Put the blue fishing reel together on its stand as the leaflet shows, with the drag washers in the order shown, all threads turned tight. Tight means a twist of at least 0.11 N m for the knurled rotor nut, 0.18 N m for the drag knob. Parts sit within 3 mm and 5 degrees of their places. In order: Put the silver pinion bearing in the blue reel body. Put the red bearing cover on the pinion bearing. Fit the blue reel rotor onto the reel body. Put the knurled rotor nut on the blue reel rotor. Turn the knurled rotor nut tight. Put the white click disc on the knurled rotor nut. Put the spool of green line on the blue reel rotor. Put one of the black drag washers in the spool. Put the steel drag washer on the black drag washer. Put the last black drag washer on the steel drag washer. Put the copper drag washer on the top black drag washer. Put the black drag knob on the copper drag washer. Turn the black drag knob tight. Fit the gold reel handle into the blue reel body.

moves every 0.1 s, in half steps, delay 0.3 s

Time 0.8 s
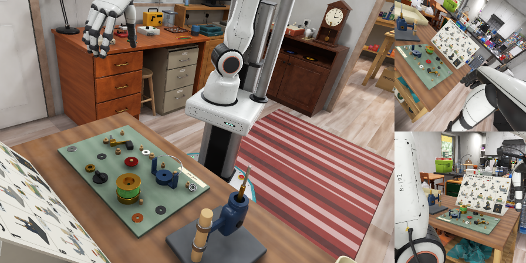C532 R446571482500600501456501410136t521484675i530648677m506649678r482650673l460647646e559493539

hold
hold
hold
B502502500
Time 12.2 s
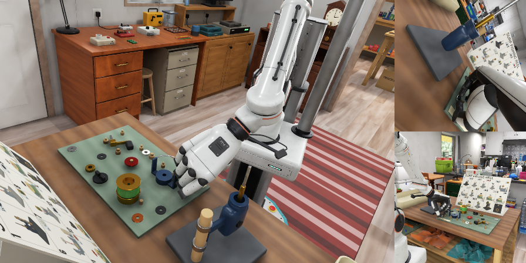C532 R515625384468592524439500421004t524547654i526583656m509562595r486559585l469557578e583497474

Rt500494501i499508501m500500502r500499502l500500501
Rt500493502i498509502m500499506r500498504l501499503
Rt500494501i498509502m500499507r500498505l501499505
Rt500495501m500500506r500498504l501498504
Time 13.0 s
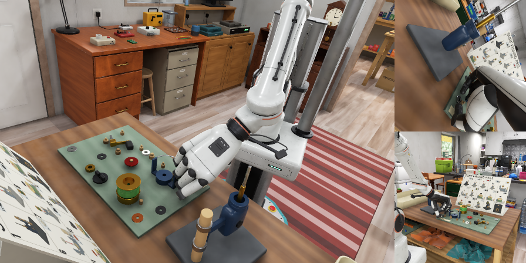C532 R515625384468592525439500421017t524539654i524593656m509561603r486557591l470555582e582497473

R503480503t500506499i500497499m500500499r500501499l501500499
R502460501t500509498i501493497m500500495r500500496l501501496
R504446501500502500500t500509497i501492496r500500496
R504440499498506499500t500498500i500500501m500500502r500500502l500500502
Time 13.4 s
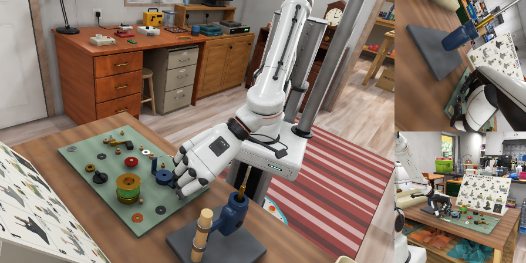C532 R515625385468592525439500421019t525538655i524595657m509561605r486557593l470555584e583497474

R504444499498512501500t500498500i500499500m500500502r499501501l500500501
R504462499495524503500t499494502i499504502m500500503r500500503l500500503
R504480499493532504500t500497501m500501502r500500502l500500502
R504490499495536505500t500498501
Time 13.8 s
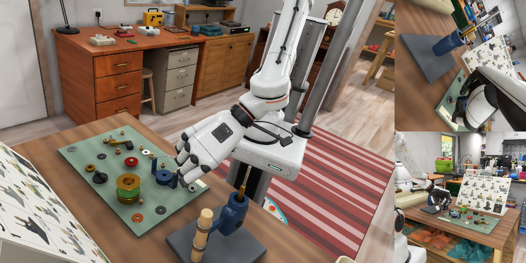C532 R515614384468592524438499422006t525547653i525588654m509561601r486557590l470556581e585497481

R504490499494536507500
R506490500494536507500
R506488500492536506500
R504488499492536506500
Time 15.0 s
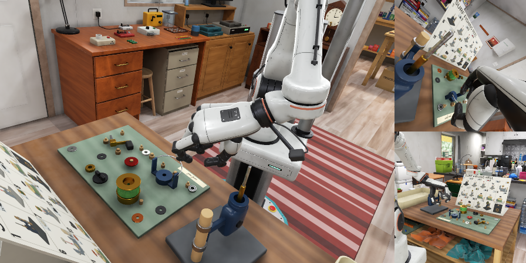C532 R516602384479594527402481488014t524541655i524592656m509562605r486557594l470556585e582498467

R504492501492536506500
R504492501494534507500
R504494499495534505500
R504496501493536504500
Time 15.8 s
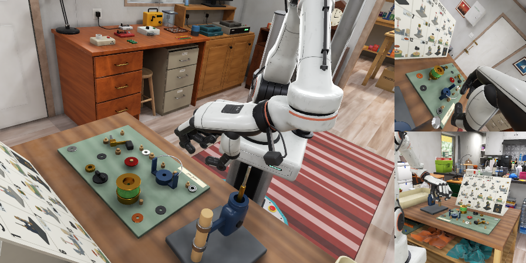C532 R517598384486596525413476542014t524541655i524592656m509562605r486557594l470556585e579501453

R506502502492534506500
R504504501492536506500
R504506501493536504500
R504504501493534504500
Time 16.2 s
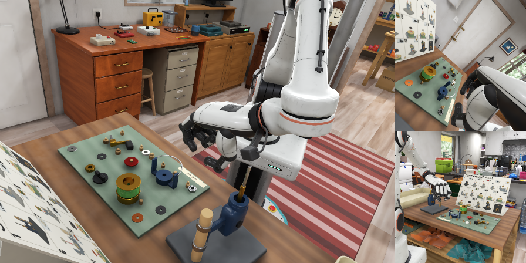C532 R517597383489597522428477566014t524541655i524592656m509562605r486557594l470556585e577503447

R506506502493536504500
R506508502493536504500
R504510501493534504500
R503510503493534504500
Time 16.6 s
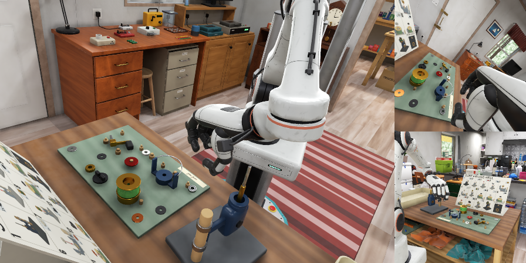C532 R518598383490598518450479584014t524541655i524592656m509562605r486557594l470556585e574505442

R505512504491536504500
R506512502490536506500
R506514502492534506500
R506516502493534504500
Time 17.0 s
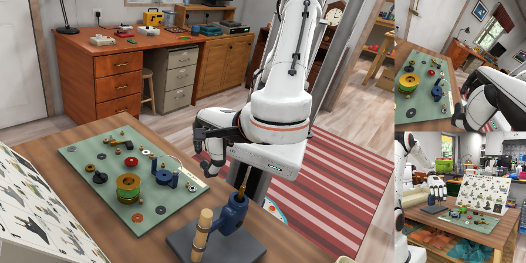C532 R518600383491598515475483595014t524541655i524592656m509562605r486557594l470556585e571508438

R505514504491536504500
R505514504491536504500
R506514502491534504500
R504514501491534504500
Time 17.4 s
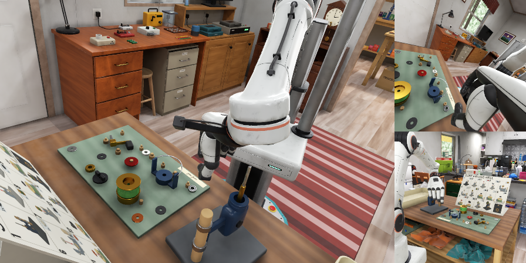C532 R519602383490599512502488599014t524541655i524592656m509562605r486557594l470556585e568509436

R504514501491532504500
R505518504493528504500
R505524504495520503500
R506532502496510501500
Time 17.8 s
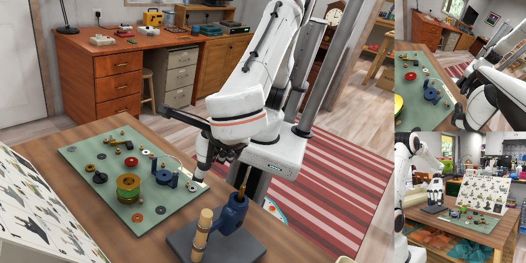C532 R519605383489599508529496596014t524541655i524592656m509562605r486557594l470556585e565510436

R504534501
R504522501
hold
hold
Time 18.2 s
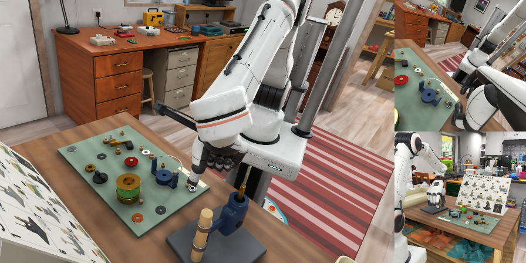C532 R519611383488599506544500590014t524541655i524592656m509562605r486557594l470556585e563511435

hold
hold
hold
hold
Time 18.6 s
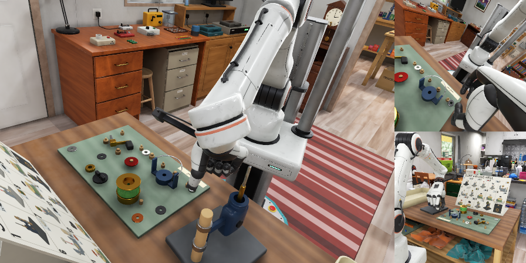C532 R519613383488599505544500590014t524541655i524592656m509562605r486557594l470556585e563511435

R503500503
R503500505
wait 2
R504504501
R501514502
R496524505
R492536506502500501500
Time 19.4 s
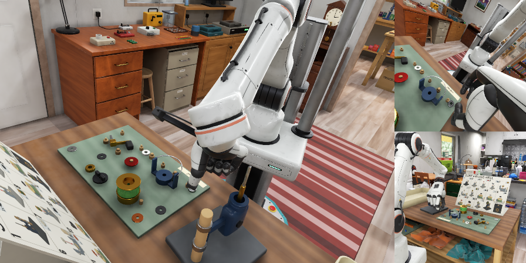C532 R519613383488599505544501590014t524541655i524592656m509562605r486557594l470556585e563511435

R492542506
R495542505
R499538504
R503528503
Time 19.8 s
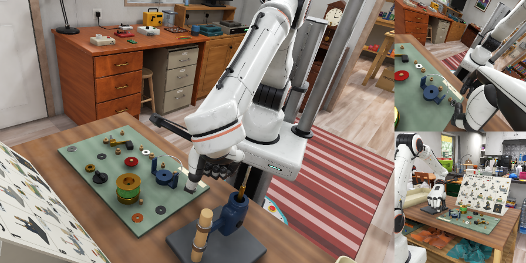C532 R518618384488599506543500590014t524541655i524592656m509562605r486557594l470556585e562512434

R503518503
R503508503
R503508503
Ri500499501
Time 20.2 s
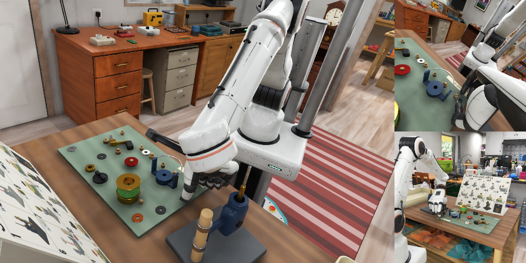C532 R517626384488599507544499590014t524542655i524592656m509562605r486557594l470556585e560514431

hold
Rt500500501
hold
Rt500502501i500498501
R504504501t500504501i501496501
hold
Rt500503500i501495500
R503502503t500502500i500495500
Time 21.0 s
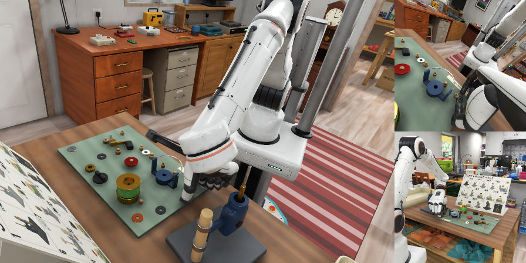C532 R517626384488599506544500590014t524542654i525592656m509562605r486557594l470556585e560514431

Rt500502500i500495500
Rt500498500i499500500
Rt500500499i500499499m500500499r500500499l501500499
Rt500502499i500498499m500500496r500500496l501500496
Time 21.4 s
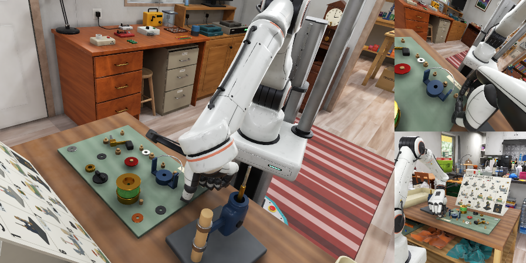C532 R517626384488599506543500590007t525546654i526586656m509562605r486557594l470556585e560514431

Rm500499495
Rt500504499i500497499m500500495r500500496l500500496
Rm500500495r500500496l500500496
Ri500497499l500501497
Rm500500497r499501497l500501498
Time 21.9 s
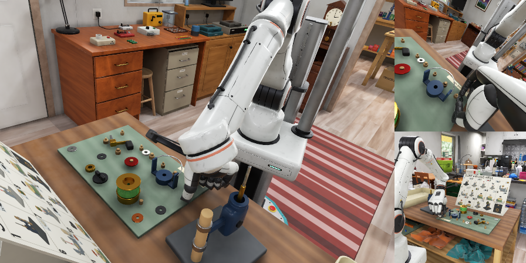C532 R517626384488599506543500590006t525546654i525584656m509562601r486557590l470556581e560514431

Rr499502498
R502504501
hold
hold
hold
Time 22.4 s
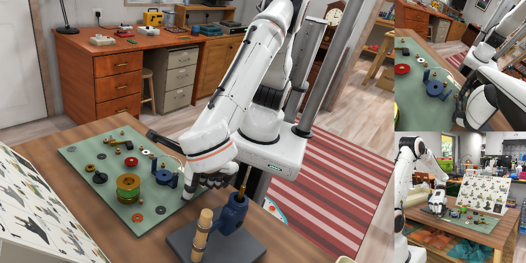C532 R517626384488599506543500590005t524546654i525584656m509562596r486558586l469557578e560514431

hold
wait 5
R503490503
R504476501
R504458501t501503499i501497499r500501499l501500499
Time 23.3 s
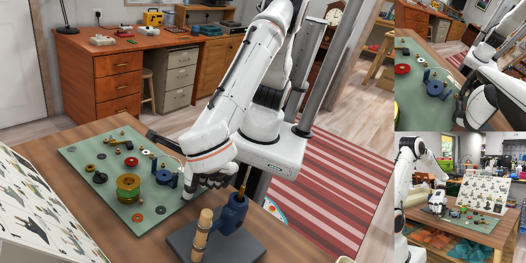C532 R517626384488599506544500590005t524547654i525584656m509562596r486558585l469557578e560514431

R504446499499498502500t501504499i501496499m500501498r500501498l501501498
R508440494499488502500m500501497r500501497l501501497
R511444489502478501500t500504499i500496498m500501496r500501496l500501497
R514448485502470501500t500505499i500495498m500501496l500501497
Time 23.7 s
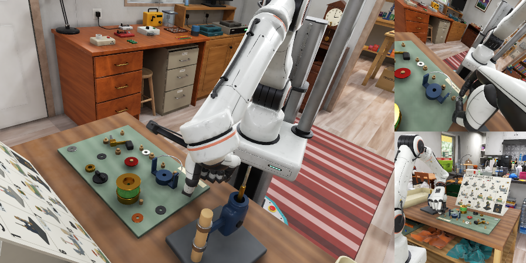C532 R517619384488599506543500590004t525548654i526583656m509562596r486559585l469557577e561513433

R517450482502464501500r500501497
R520450481501462502500t501506498i501494498r499502498
R518452480501462502500m500500499
R518452480500462500500t501507497
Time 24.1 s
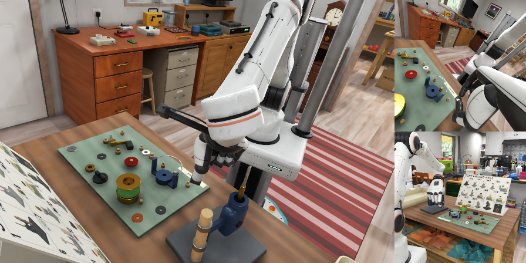C532 R519607381487599503527500596004t524548654i526583656m510564590r486560581l469559573e565510436

R518452480500462500500
R518452480501462502500
R518452478501462502500
R518450478499462502500
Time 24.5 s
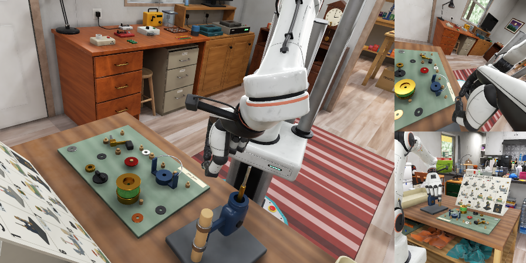C532 R522596376487599499498501600004t525548655i525582657m510564589r485561580l469559573e571507440

R518448478499462502500
R521440475500462500500
R523436471500464500500
R523438469499464502500
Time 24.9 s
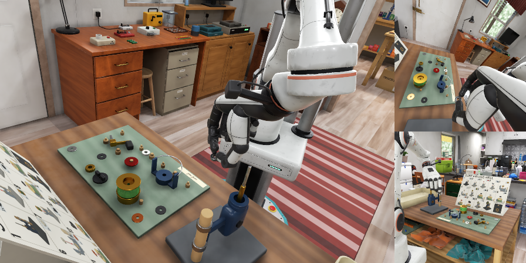C532 R525585371487599496469500595004t525548655i525582657m510564589r485561580l469559573e576504444

R523446471499462502500
R522454473498462499500
R520462474498462499500
R517470478498462501500
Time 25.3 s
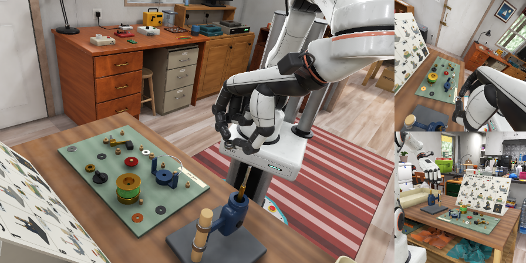C532 R529571364488599492443500582004t525548655i525582657m510564589r485561580l469559573e579502448

R517476478498462501500
R518484480498464501500
R518494480498466501500
R520500474498470501500
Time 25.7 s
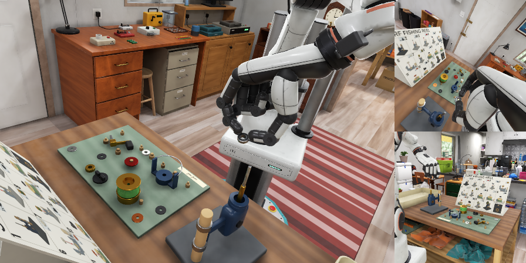C532 R532563358491599489422500562004t525548655i525582657m510564589r485561580l469559573e581501452

R522504473498476499500
R518508480500482500500
R511508489498488499500
R507508496498494499500t500505498
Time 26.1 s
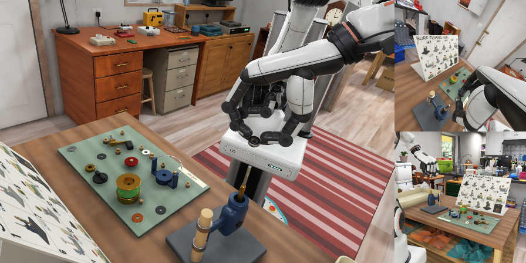C532 R536561352494599488409500542004t525548655i525582657m510564589r485561580l469559573e583500456

Ri501495497
Rt500504499i501495498
Rt500503499i500496498m500500502r500499501l501499501
Ri501497498m500499503r500499503l501499502
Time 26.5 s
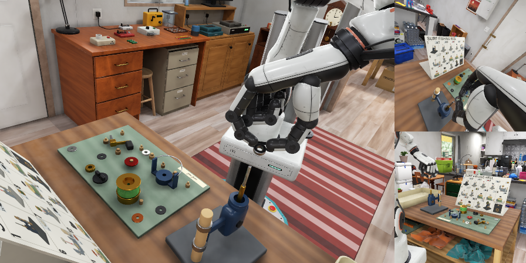C532 R537563350495599487406500535004t524548655i525582657m510564589r485561580l469559573e583500457

Rm500499504r500499503l501499503
Rr500499503
hold
R503500503498500501500
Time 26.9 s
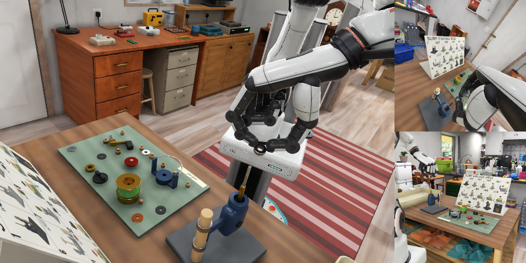C532 R537563350495599487406500535004t524548655i526582657m510563592r486560582l469558574e583499457

R501500502493500504500i500497499m500500501l501500501
R501502504486500506500
R500504506479500507500
R498502508475500510500
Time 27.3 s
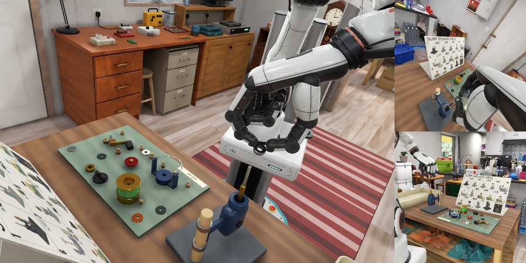C532 R537563350495599485406500535004t524548655i526582656m510563594r486559584l469558576e583499457

R498502508473500509500t501504498i501496498l500500499
R500504506475500508500t501505498i501495498m500500498r500501498l500500498
R501502504481500507500m500501497r500501497l500501497
R501502504486500506500m500501497r500501497
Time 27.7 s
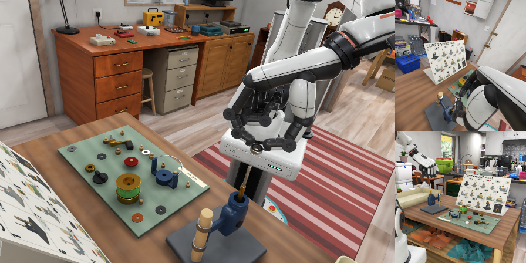C532 R536563350489595470406500534003t524548655i526582657m510563594r486559584l469558576e584498466

R503502503t500503499i500497499r500501499
Rm500499501r500500501l501499501
Rm500499503r500499502l501499502
Ri501497498r500499502l501499502
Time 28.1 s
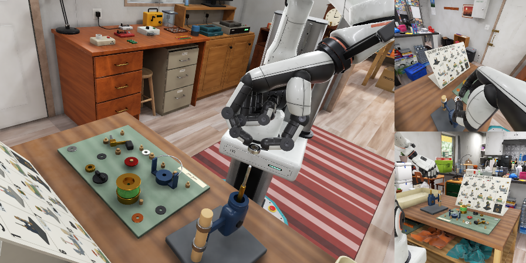C532 R535563350485589457406501534004t525548655i526582657m510564591r486560581l469559574e584497475

hold
hold
R504510501
R506520502501502502500
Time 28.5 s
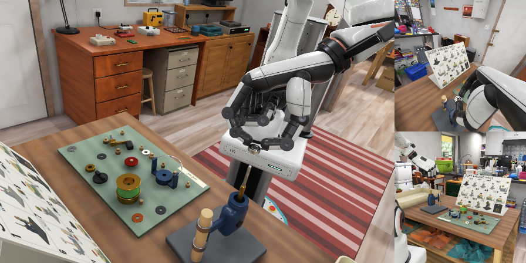C532 R535563350485589457406500534003t524548655i526582657m510563594r486559583l469558575e584497475

R506524502503502503500
R508524500503500503500
R506526502
R506526502
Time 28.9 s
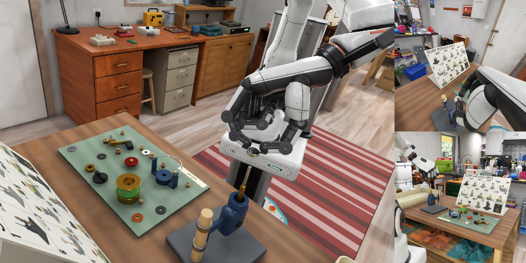C532 R535566350484589458406499535004t524548655i526582657m510563594r486559583l469557576e584497474

R504522501
R504522501
R503524503
R503526503
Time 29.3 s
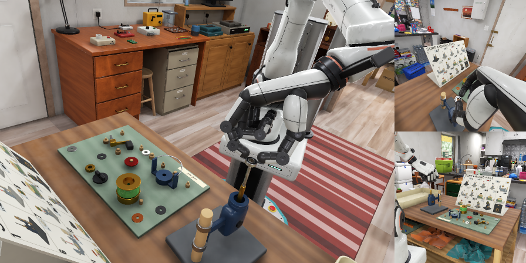C532 R536571350483590459406498535004t524548655i526582657m510563594r486559583l469557576e584497473

R504526501
R504528501
R504530501
R504532501
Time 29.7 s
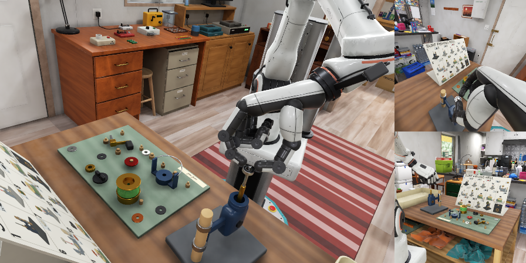C532 R536576350483590459406498534004t524548655i526582657m510563594r486559583l469557576e584497472

R504530501
R504530501
R503530503
R503530503
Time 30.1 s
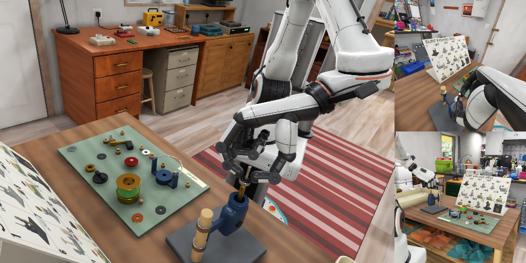C532 R536583350483590459406498534004t524548655i526582657m510563594r486559583l469557576e584497470

R504530501t501504498m499500501r500500501l501500501
R504528501
R504522501m500500501
R504516501
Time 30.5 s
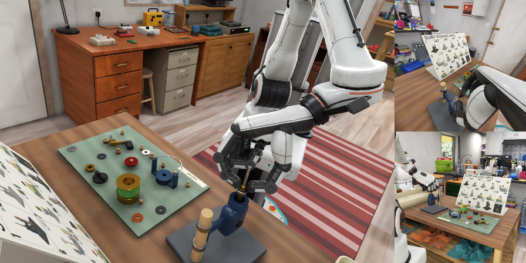C532 R536589350483590459406498534004t524547655i526582656m510563594r486559584l469557576e584498468

R504510501
hold
hold
Rt501503499i500498499
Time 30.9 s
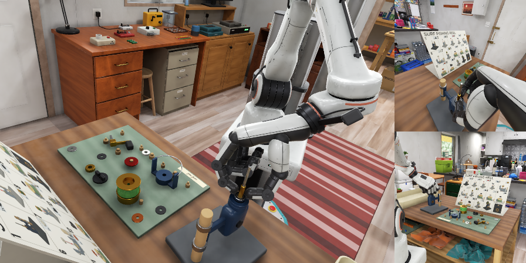C532 R536593350483590459406498534003t524548655i526582657m509563595r486559584l470557577e584498466

Rt500501500i500499500
R502500501t500499500i500501500
Rt500498500
Rt500497500i500503500
Rt500497500i499505500m500500501r500500501l500500501
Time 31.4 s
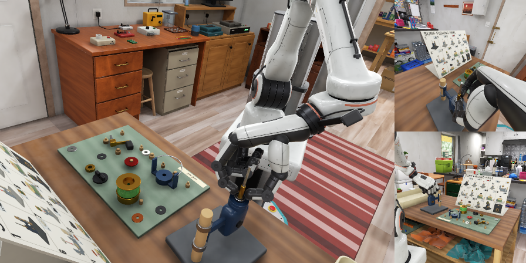C532 R536594350484590459406498534004t524548655i526582657m509563595r486559584l470557577e584498466

Rt500492500i499510500m500499505r500500503l500498503
Rt499488500i498513500m500499507r500501504l500498506
Rt499492500m500500507r499501504l501499506
Rm499500505r499500503l501500502
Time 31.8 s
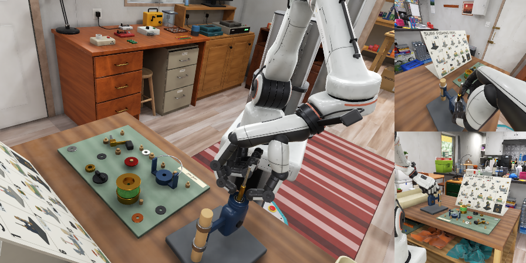C532 R535593350484590459406498534008t524545655i526585657m509563595r486559585l470557577e584498466

Rr500499502l501500502
Rm500500502r500499502
Rr500499502
Rl500500501
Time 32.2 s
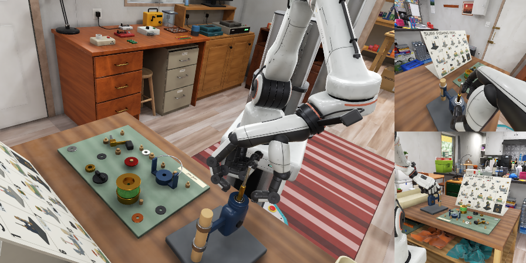C532 R536593350484590459406498534024t523535655i524598657m509562604r485560590l470556583e584498466

Rr500499501
Rr500499501
R504500501r500499501
R504492501r500499501
R504480501
R504464501
R504448501
